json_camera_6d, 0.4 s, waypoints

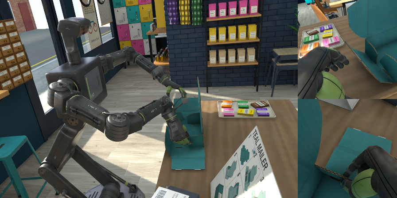R 198 205 1143, 61 61 50, -4 66 -75, 0, tips 15 40 123, 17 51 123, 6 45 62, -11 43 56, -22 41 51. L 165 10 1454, 9 99 -13, -93 13 34, 76, tips 15 -1 124, 21 -92 126, 4 -92 125, -12 -93 122, -27 -94 107. Base. Camera 1523, -12 -91 -40
{"right": {"position": [0.198, 0.205, 1.143], "rotation": [0.788, -0.445, -0.425, -0.037, 0.656, -0.754], "gripper": 0.000, "thumb": [0.015, 0.040, 0.123], "index": [0.017, 0.051, 0.123], "middle": [0.006, 0.045, 0.062], "ring": [-0.011, 0.043, 0.056], "little": [-0.022, 0.041, 0.051]}, "left": {"position": [0.165, 0.010, 1.454], "rotation": [-0.357, -0.086, -0.930, -0.929, 0.132, 0.345], "gripper": 0.076, "thumb": [0.015, -0.001, 0.124], "index": [0.021, -0.092, 0.126], "middle": [0.004, -0.092, 0.125], "ring": [-0.012, -0.093, 0.122], "little": [-0.027, -0.094, 0.107]}, "base": [0.000, 0.000, 0.000]}

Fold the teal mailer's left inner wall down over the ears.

{"right": {"position": [0.199, 0.218, 1.150], "rotation": [0.797, -0.433, -0.421, -0.039, 0.659, -0.752], "gripper": 0.000, "thumb": [0.019, 0.068, 0.109], "index": [0.021, 0.029, 0.110], "middle": [0.006, 0.045, 0.063], "ring": [-0.011, 0.043, 0.056], "little": [-0.021, 0.041, 0.051]}, "left": {"position": [0.143, 0.025, 1.412], "rotation": [-0.328, -0.056, -0.943, -0.931, 0.188, 0.313], "gripper": 0.076, "thumb": [0.015, -0.001, 0.124], "index": [0.021, -0.092, 0.126], "middle": [0.004, -0.093, 0.125], "ring": [-0.012, -0.093, 0.122], "little": [-0.027, -0.094, 0.107]}, "base": [0.000, 0.000, 0.000]}
